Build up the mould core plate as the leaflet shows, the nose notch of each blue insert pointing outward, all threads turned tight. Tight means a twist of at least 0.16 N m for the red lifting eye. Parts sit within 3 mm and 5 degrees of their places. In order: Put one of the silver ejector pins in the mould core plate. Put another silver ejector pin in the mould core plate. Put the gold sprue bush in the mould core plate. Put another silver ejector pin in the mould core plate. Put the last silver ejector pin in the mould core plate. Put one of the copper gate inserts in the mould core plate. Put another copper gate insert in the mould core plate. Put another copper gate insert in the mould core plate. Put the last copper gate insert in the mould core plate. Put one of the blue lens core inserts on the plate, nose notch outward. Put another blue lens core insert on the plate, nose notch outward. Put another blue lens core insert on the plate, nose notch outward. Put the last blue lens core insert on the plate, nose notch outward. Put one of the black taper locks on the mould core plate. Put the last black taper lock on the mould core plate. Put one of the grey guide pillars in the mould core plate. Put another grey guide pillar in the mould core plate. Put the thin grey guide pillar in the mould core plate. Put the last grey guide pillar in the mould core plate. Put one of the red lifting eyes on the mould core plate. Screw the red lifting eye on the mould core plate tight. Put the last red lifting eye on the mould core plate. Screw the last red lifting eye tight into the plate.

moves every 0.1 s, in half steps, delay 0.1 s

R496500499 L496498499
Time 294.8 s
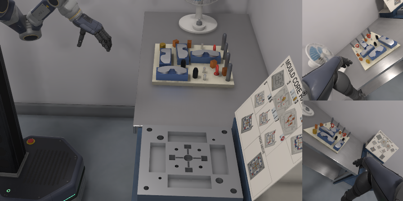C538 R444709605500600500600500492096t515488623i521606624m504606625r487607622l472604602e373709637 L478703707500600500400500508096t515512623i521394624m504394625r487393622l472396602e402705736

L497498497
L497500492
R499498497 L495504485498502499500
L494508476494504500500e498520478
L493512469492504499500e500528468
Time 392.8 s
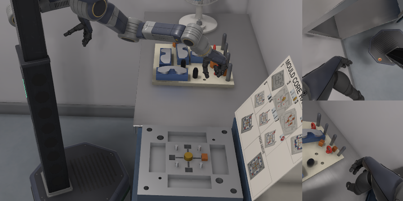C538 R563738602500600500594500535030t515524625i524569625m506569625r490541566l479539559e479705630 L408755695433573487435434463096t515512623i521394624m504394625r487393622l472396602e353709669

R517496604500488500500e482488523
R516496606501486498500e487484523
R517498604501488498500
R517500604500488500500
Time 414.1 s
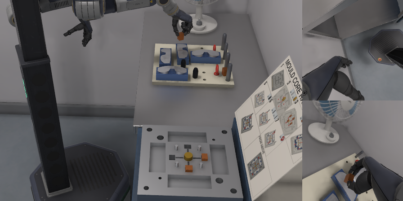C538 R536736679500600501593499536019t514528624i524562626m506563625r490541557l479541552e437692649 L408755695433573487435434463096t515512623i521394624m504394625r487393622l472396602e353709669

R516496390500536500500e498508495
R514496389498536499500e501508496
R510496390497536501500r499501499e504508495
R508498389499536502500e508506497
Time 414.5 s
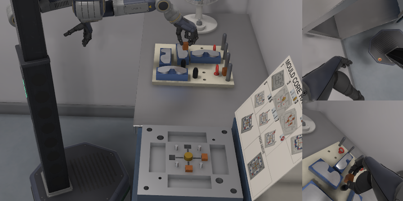C538 R539735655501600500600499509019t514528624i524562626m506563625r490542556l478541551e436694648 L408755695433573487435434463096t515512623i521394624m504394625r487393622l472396602e353709669

R506500388500536500500e512506498
R505498390500536500500e515506500
R502496389500536500500e520504499
R500498388498536499500e524502499
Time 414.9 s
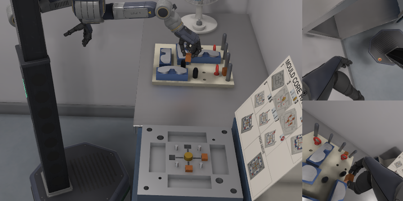C538 R541735631500600501598500481019t514528624i524562626m506563625r490542556l478541551e439696647 L408755695433573487435434463096t515512623i521394624m504394625r487393622l472396602e353709669

R497498389498536499500e529504499
R495498390500536500500e533504498
R493498389500534500500e539504499
R490498390500534500500e545502496
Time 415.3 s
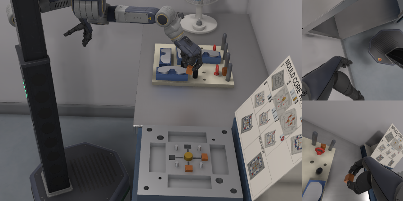C538 R541735606501600501589500455019t514528624i524562626m506563625r490542556l478541551e445696647 L408755695433573487435434463096t515512623i521394624m504394625r487393622l472396602e353709669

R488498390500534500500e550502494
R488498392498534499500
R486498391497534501500
R482498389500536500500
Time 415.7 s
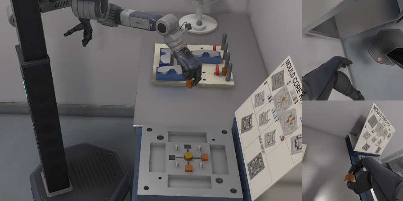C538 R539735582500600500575500433019t514528624i524562626m506563625r490542556l478541551e456697646 L408755695433573487435434463096t515512623i521394624m504394625r487393622l472396602e353709669

R479498390500534500500
R479498392498534499500
R478496394498534499500e571498468
R476498393500534500500e575494463
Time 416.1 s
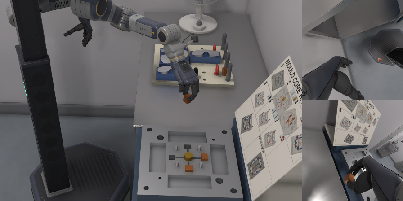C538 R535735558500600500554500416019t514528624i524562626m506563625r490542556l478541551e471699640 L408755695433573487435434463096t515512623i521394624m504394625r487393622l472396602e353709669

R473498394500532500500e572496454
R472498394498532499500e569498446
R472500394498532499500
R469502395500532500500
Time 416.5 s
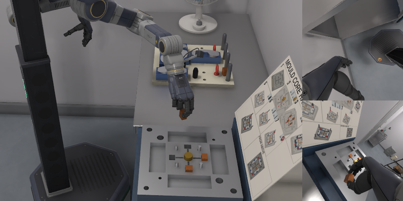C538 R530735537500600500534500406019t514528624i524562626m506563625r490542556l478541551e488697630 L408755695433573487435434463096t515512623i521394624m504394625r487393622l472396602e353709669

R466504396498532499500
R466508398498532499500
R469518410498528499500
R474532429498522499500e524500445
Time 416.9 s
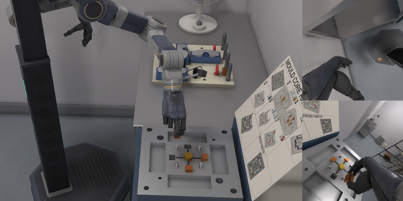C538 R523737511500600500507500400019t514528624i524562626m506563625r490542556l478541551e501697614 L408755695433573487435434463096t515512623i521394624m504394625r487393622l472396602e353709669

R481536451498516499500e511504461
R488534471500510500500
R492524488
R494510498
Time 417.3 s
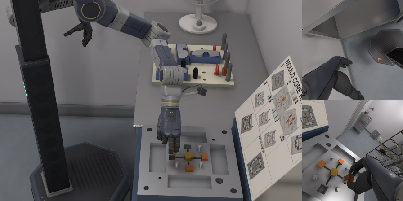C538 R519745501500600500497500400019t514528624i524562626m506563625r490542556l478541551e504698604 L408755695433573487435434463096t515512623i521394624m504394625r487393622l472396602e353709669

hold
hold
hold
hold
hold
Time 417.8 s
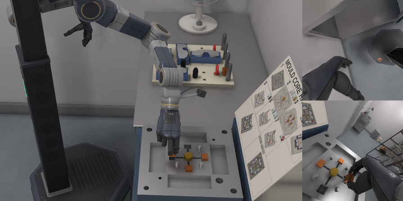C538 R519746501500600500497500400019t514528624i524562626m506563625r490542556l478541551e504699604 L408755695433573487435434463096t515512623i521394624m504394625r487393622l472396602e353709669

R497496501
R497496503
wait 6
R498500499499502497500
R498504499499504497500
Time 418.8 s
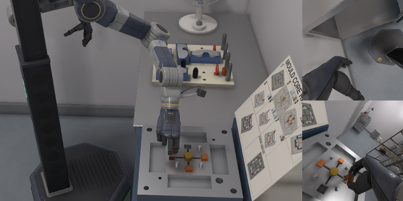C538 R519746501500600500497500400019t514528624i524562626m506563625r490542556l478541551e504699604 L408755695433573487435434463096t515512623i521394624m504394625r487393622l472396602e353709669

R498506499498504499500
R498506499498504499500
R498508499498504499500
R498506499t503517495m500492496r500501500
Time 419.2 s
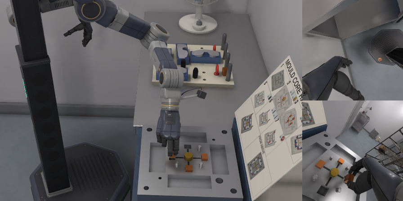C538 R519747501501600499494499400019t514528624i524562626m506563625r490542556l478541551e503700604 L408755695433573487435434463096t515512623i521394624m504394625r487393622l472396602e353709669

R497504501
R497504501
R497504501
R497504501
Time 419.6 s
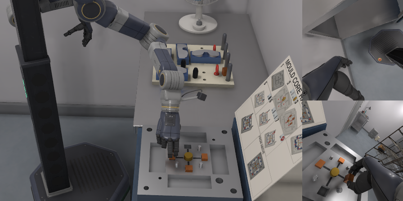C538 R519749501501600498493498400019t515528624i524562626m507562625r490543556l478541551e502700604 L408755695433573487435434463096t515512623i521394624m504394625r487393622l472396602e353709669

R498504499
R498506499
R496508500
R496508500
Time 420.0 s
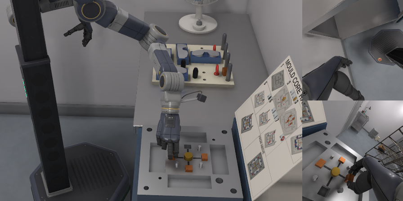C538 R520751501501600498493498400019t515528624i524562626m507562625r490543556l478541551e502701604 L408755695433573487435434463096t515512623i521394624m504394625r487393622l472396602e353709669

R497508501
R498508499
R498508499
R497508501
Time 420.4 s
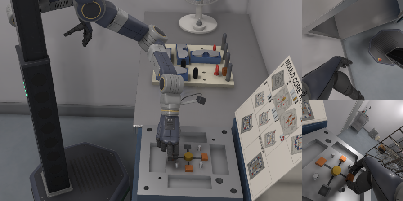C538 R519753501501600498493498400019t515528624i524562626m507562625r490543556l478541551e501702604 L408755695433573487435434463096t515512623i521394624m504394625r487393622l472396602e353709669

R497506501
hold
hold
R498504499t501509498i499495498m500496498
Rt499500500i500499500m500499500
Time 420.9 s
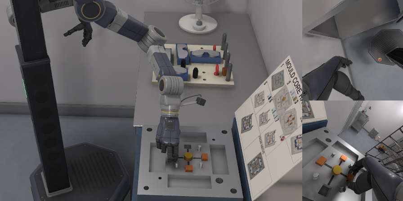C538 R519754501501600498493498400019t515528624i524562626m507562625r490543556l478541551e501703604 L408755695433573487435434463096t515512623i521394624m504394625r487393622l472396602e353709669

Rt500498500i500502500m500501500
R497500501t500497500i500503500m500503500
R497488501t500496500i500504500m500504500
R499472502500498500500t500494500i500508500m500505500r500499502l500499501
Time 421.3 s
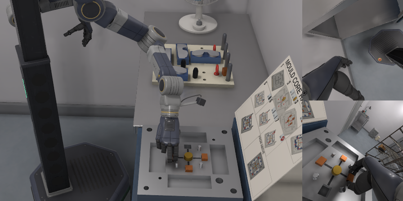C538 R519754501501600498493498400023t514526624i524564626m507564625r490543556l478541551e501703604 L408755695433573487435434463096t515512623i521394624m504394625r487393622l472396602e353709669

R510462513498490499500t501497500i500506499m500504500r500500504l500499504e507486514
R521464528500478500500t501500500r500499504l500499503
R535474546500464500500r500497504l501499505
R550480559500452500500r500498504l500500503
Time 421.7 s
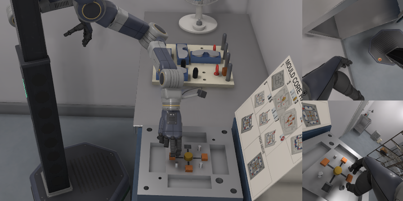C538 R522748504501600498501498400033t515522624i524571625m507569625r490542560l478540554e502701607 L408755695433573487435434463096t515512623i521394624m504394625r487393622l472396602e353709669

R553484562500450500500i500499500r500498504
R549488561500452500500r500500502l500500502
R542490551501458498500r500500502
R534490539501466498500e491502511
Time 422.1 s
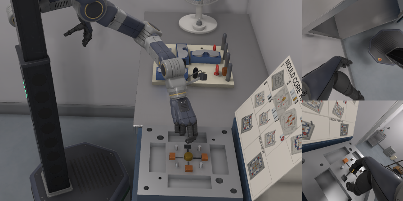C538 R533744518502600498537498407032t515523624i524570625m507570625r490540564l478540557e495703614 L408755695433573487435434463096t515512623i521394624m504394625r487393622l472396602e353709669

R517494522500482500500r500500502e498498506
Rl501500501
R498500499503500499500
Rl501499501
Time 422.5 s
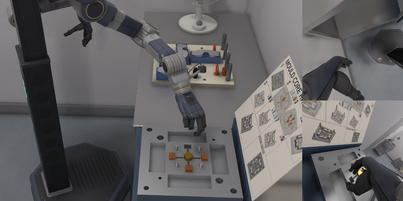C538 R538743523502600498551498414031t515523624i524570625m507570625r490540566l478540559e494704616 L408755695433573487435434463096t515512623i521394624m504394625r487393622l472396602e353709669

R498498499500500500500
hold
Ri500501500
Rt500496501i500506502m499497498
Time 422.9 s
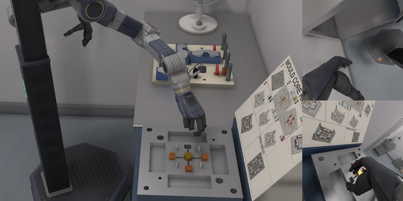C538 R538743523502600499551498414031t515523624i524570625m507570625r490540566l479539560e494704616 L408755695433573487435434463096t515512623i521394624m504394625r487393622l472396602e353709669

Rt499485502i497517503m498484487
Rt500473501i496526501m499477470
Rt500470498i493528497m500478456
Rt501478497i494519496m501489467
